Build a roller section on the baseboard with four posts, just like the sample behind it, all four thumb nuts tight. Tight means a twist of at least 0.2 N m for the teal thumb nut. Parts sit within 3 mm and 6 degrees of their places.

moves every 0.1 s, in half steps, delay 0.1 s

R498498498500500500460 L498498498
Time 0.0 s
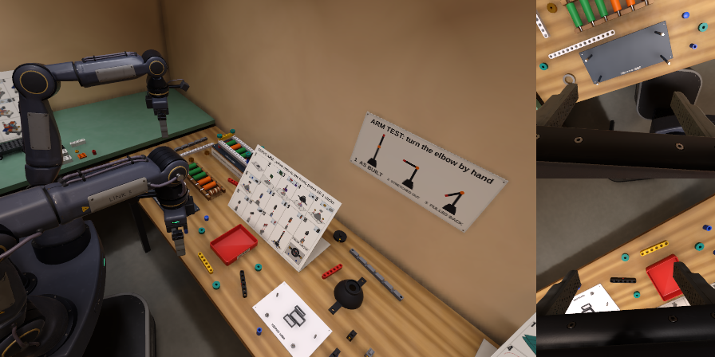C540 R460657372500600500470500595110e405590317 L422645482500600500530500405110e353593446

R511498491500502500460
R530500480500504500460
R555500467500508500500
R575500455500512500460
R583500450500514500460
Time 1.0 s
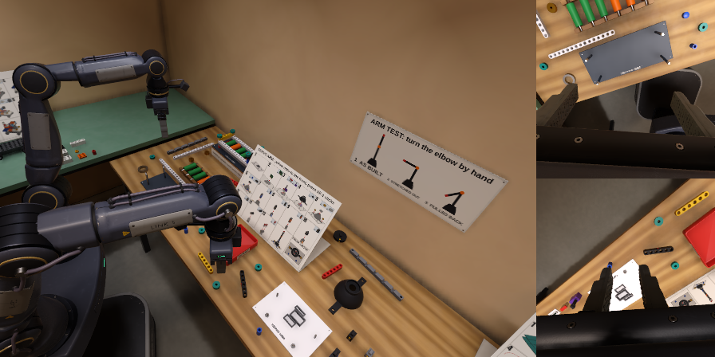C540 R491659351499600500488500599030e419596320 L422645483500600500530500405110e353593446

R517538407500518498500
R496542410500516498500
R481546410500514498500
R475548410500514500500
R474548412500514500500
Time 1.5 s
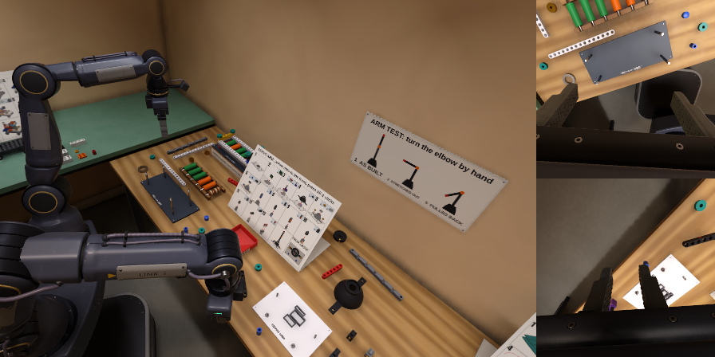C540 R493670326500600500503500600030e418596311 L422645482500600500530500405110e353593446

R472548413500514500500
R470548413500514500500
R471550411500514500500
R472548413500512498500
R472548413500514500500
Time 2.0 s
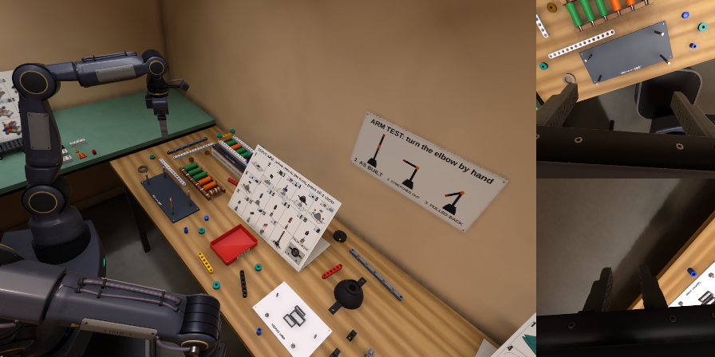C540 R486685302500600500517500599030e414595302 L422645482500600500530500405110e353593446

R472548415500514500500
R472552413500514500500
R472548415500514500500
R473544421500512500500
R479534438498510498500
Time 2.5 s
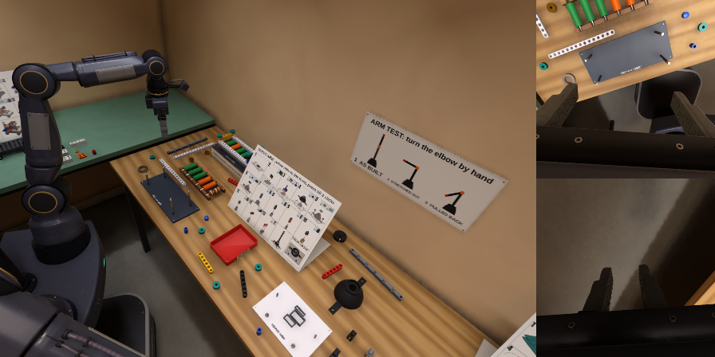C540 R479698279500600501529499596030e415597296 L422645482500600500530500405110e353593446

R484524453
R491512475500504500500
hold
hold
R498498500
hold
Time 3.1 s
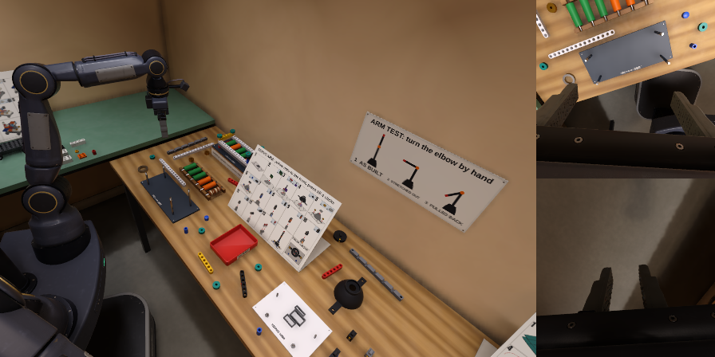C540 R476703270500600500534500594030e417599294 L422645482500600500530500405110e353593446

hold
R498498500
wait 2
R498496500
R498490500e502492504 L498492500e502492500
R498480498e502482504 L498480500e502482500
R498470498e502470502 L498468500e500470500
R498458500e500462500 L498458498e500462502
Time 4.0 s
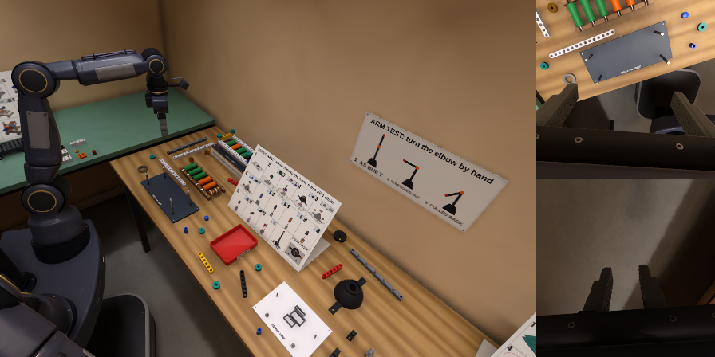C540 R476701270500600500534500594030e417597294 L422643482500600500530500405110e353591446

R498448500e496456500 L498450498e502460500
R498450500e496458500 L498450500e502460500
R498458500e500460500 L498458500e502460500
R498460500e502460500 L498460500e502460500
R498460500e502460500 L498460500e500460500
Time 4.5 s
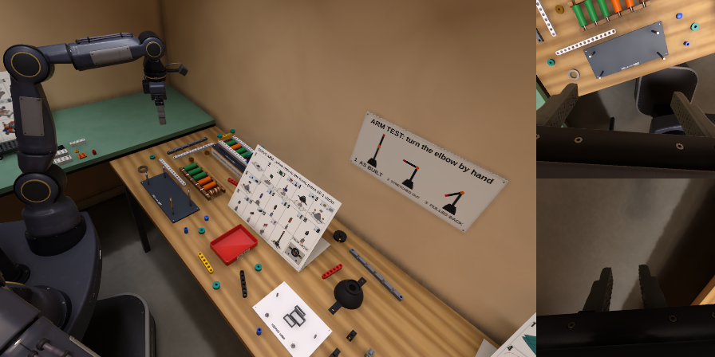C540 R476688270500600500534500594030e416585294 L422631482500600500530500405110e353580446

R498458500e502460500 L498458500e500460502
R498458500e502460500 L498458500e500460500
R498458500e502460500 L498458500e500460500
R498458500e502460500 L498458498e500458500
R498458498e502460500 L498458498e500458500
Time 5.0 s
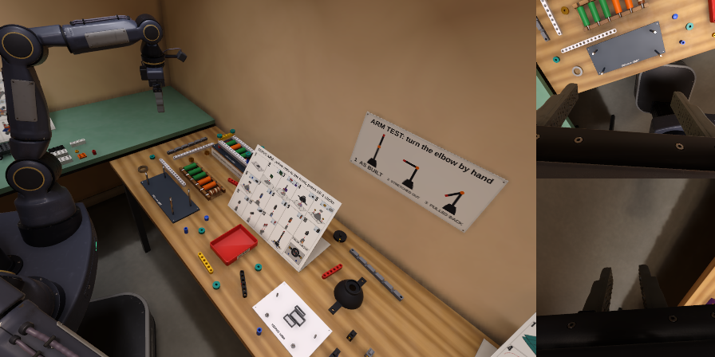C540 R476677270500600500534500594030e416574294 L422619482500600500530500405110e353568446

R498458498e502460500 L498458500e502458500
R498456500e500458500 L498456500e502458500
R498456500e500458500 L498458500e500458500
R498458500e502460502 L496460500e500458500
R498468500e506462501 L496468500e500460500
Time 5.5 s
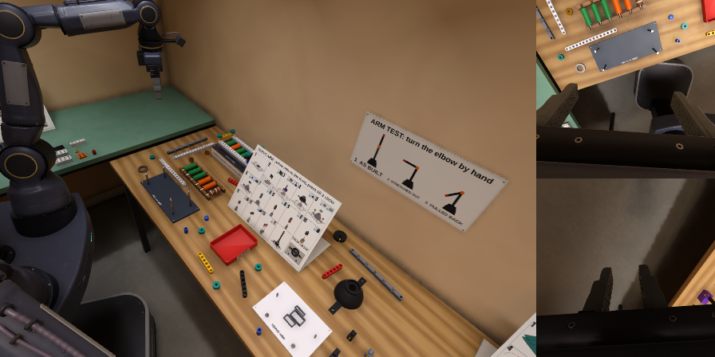C540 R476665270500600500534500594030e416562294 L422608482500600500530500405110e353557446

R498480500e508472501 L498478498e500468500
hold
L498498500
hold
hold
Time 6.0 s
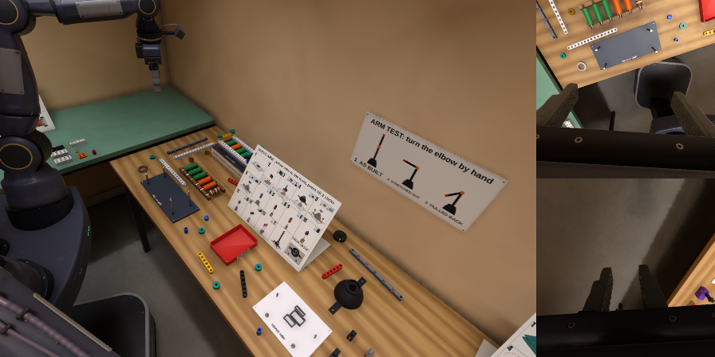C540 R476661270500600500534500594030e417557294 L422604482500600500530500405110e353551446

hold
B500500501
B502497506
B506493515
B511488525
B515483535
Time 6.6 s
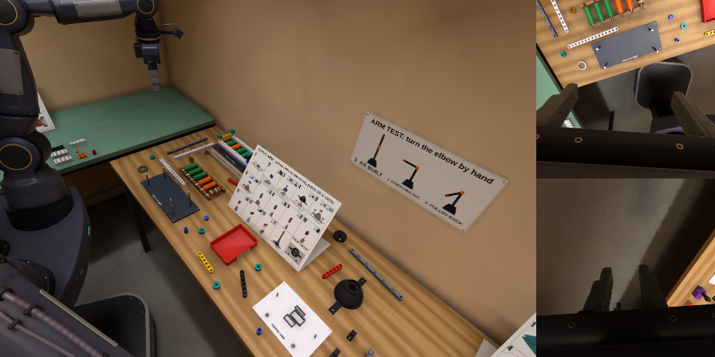C540 R479661272500600500532500595030e420557295 L421603483500600500532500405110e353551445

B519478544
B522475551
B525473558
B529470566
B530468570
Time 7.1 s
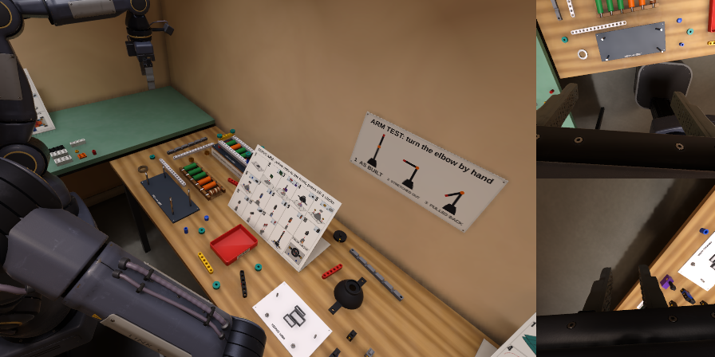C540 R507661289500600500514500599030e445557301 L413603486500600500549500413110e352551437

B532465575
B534464578
B535463580
R500498500 B534464578
B534464578
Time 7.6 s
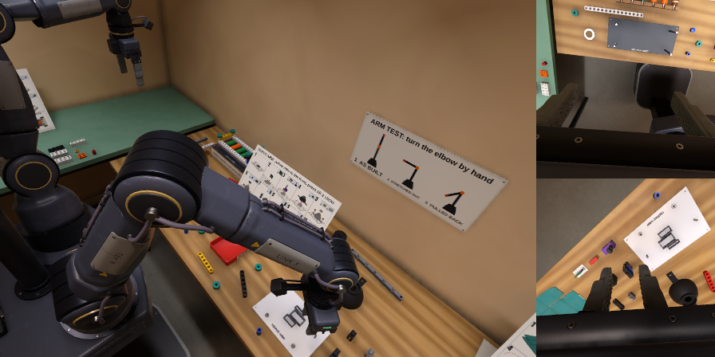C540 R545661326500600500486500599030e482557319 L399603488500600500571500430110e354551424

B534465577
B531467571
B529469566
B526472560
B522476553
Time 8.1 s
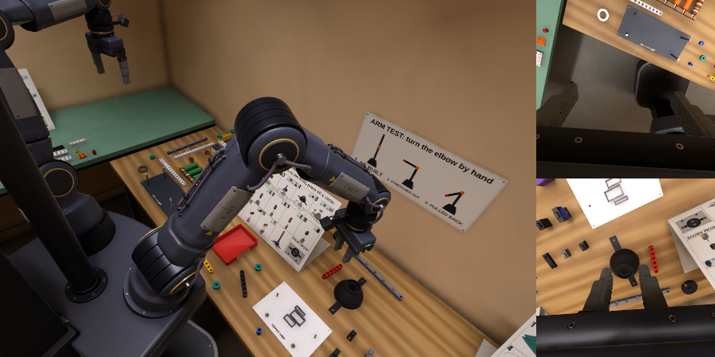C540 R571661372500600500458500591030e511557348 L385603486500600500588500453110e360551412

B519479545
B515482536
B512486528
B507492518
B503497507
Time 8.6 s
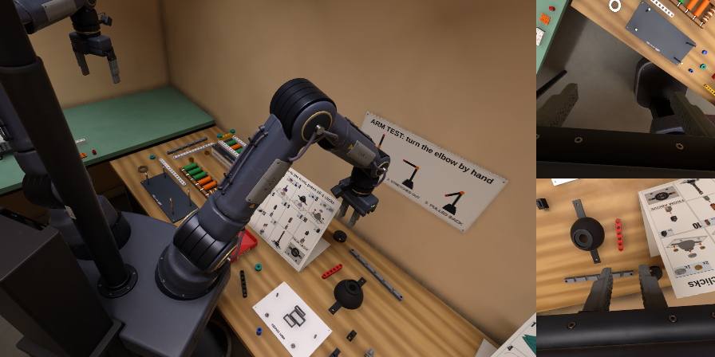C540 R579661400500600500444500583030e524557367 L377603483500600500595500468110e364551406

hold
hold
hold
hold
R501520494
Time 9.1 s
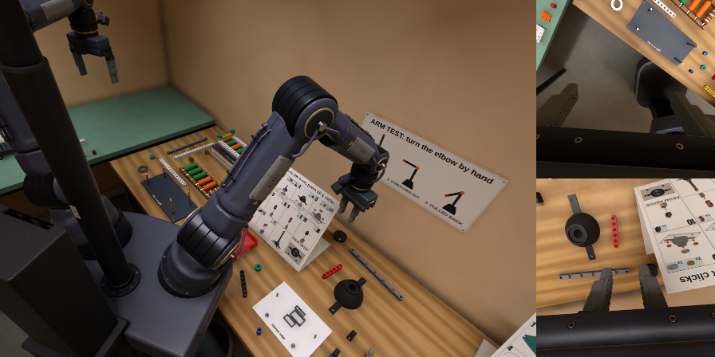C540 R579661402500600500443500582030e525557369 L376603483500600500595500469110e365551406

R501542490
R503566488500502500500
R504582485
R506590481
R506594481
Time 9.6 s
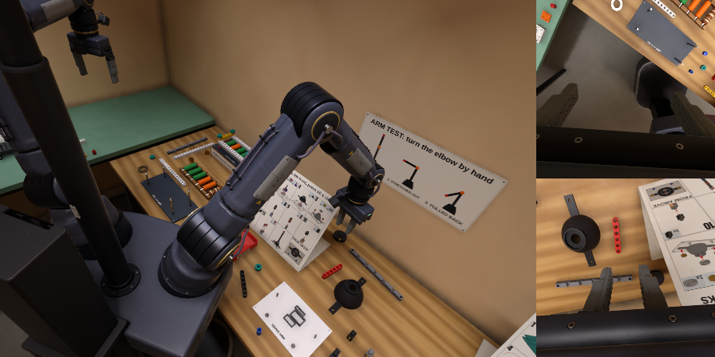C540 R580675400500600500444500583030e531562374 L376603483500600500595500469110e365551406

R506594483500502500500
R504594483
R505594487
R503594490
R501588492
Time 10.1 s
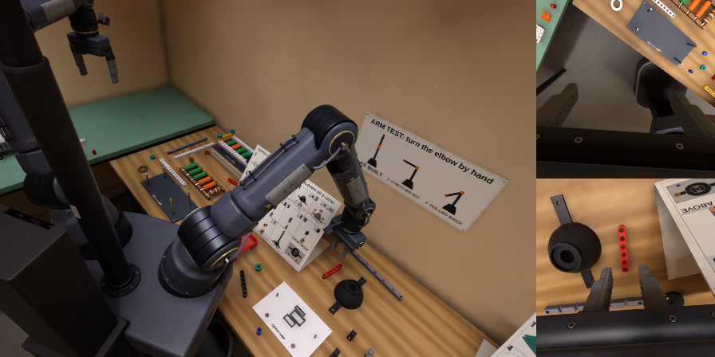C540 R582701396499600500445500583030e543576381 L376603483500600500595500469110e365551406

R500578496
R500556496
R500536498
R500518498
hold
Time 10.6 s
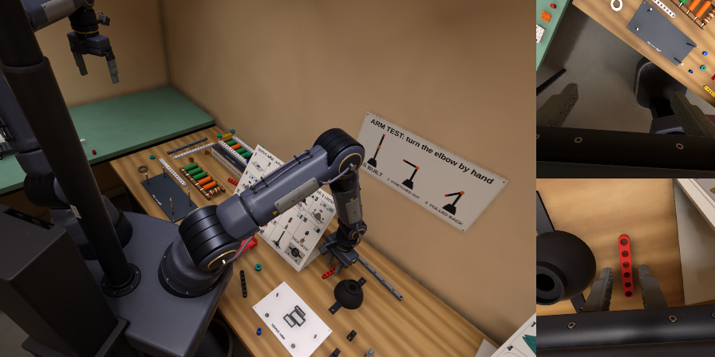C540 R583720395500600500445500583030e552590384 L376603483500600500595500469110e365551406

hold
hold
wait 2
R498496502
hold
R500498500
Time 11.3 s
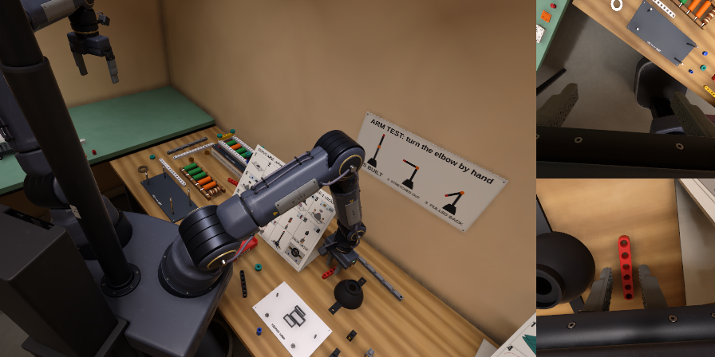C540 R582721395500600500445500583030e552591385 L376603483500600500595500469110e365551406

hold
hold
R498516496
R496532496
R498534498
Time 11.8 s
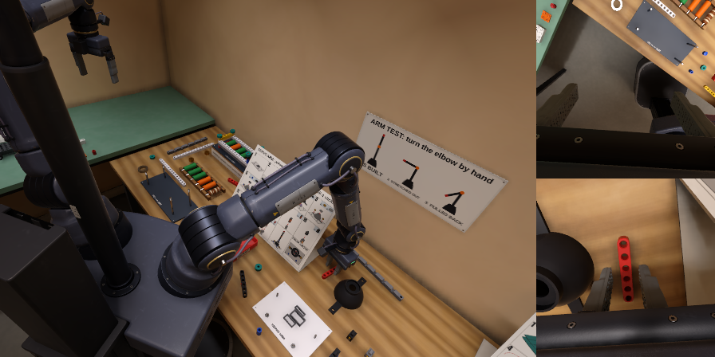C540 R582724395499600500445500583030e552592385 L376603483500600500595500469110e365551406

R500526498
R498514498
hold
hold
R500498498
hold
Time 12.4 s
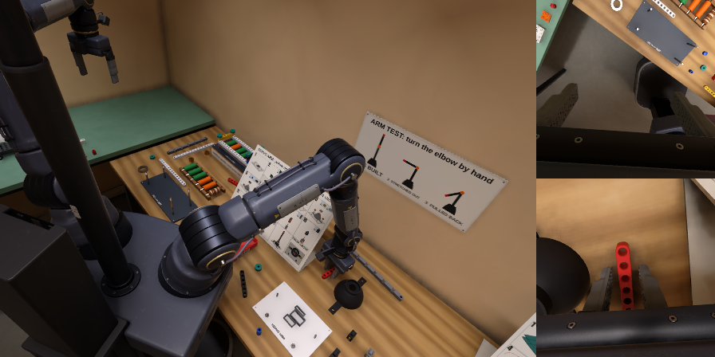C540 R582728395500600500445500583030e555597386 L376603483500600500595500469110e365551406

hold
R498498498500502500470
hold
hold
hold
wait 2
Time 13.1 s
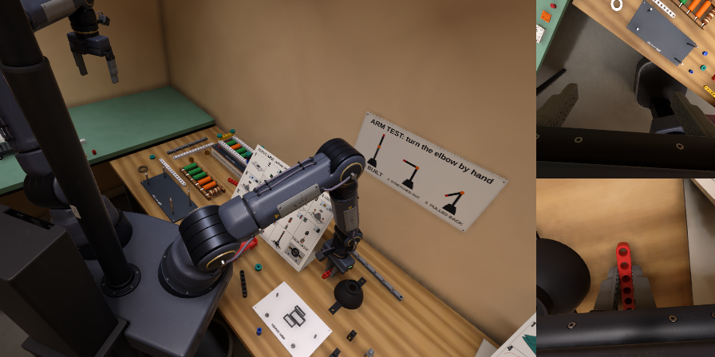C540 R582728395500600500446500584014e554597386 L376603483500600500595500469110e365551406

R500486498
R498462496
R493436489
R485418474
R485404472
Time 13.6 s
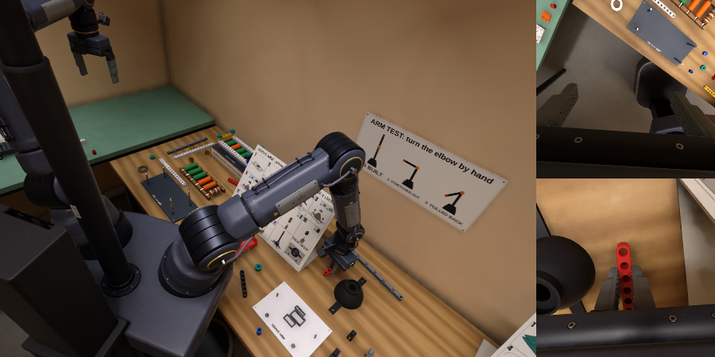C540 R582721394500600500446500584014e552590384 L376603483500600500595500469110e365551406

R490396479
R485394494500498500500
R476400503
R453418516
R423452527498498500500
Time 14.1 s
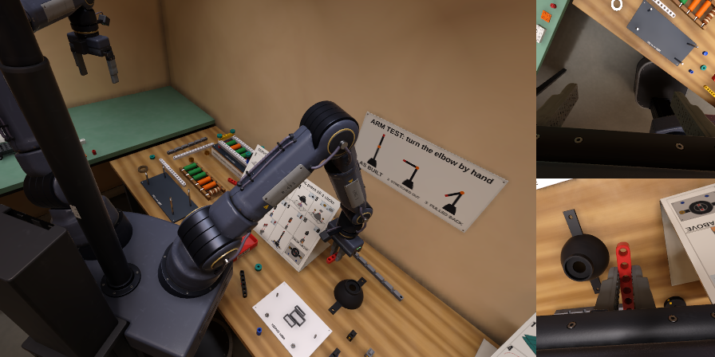C540 R577694390500600500445500583014e538568375 L376603483500600500595500469110e365551406

R403480533
R399494536500498502500
R398498536500496502500
R399500536500496500500
R398500536
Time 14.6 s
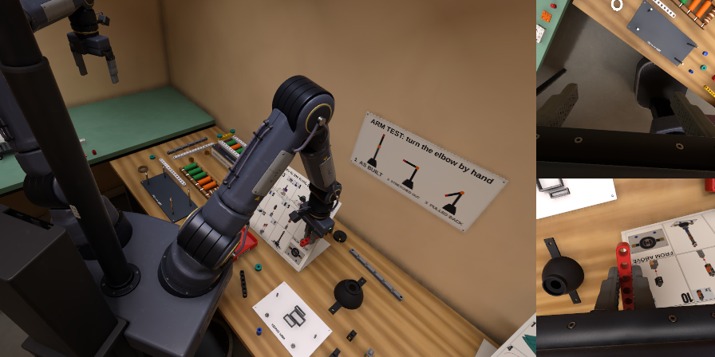C540 R553687399500600500443500582014e525559377 L376603483500600500595500469110e365551406

R398500536500498500500
R398498536500496502500
R398498536
R399500536502498500500
R399500536502496500500
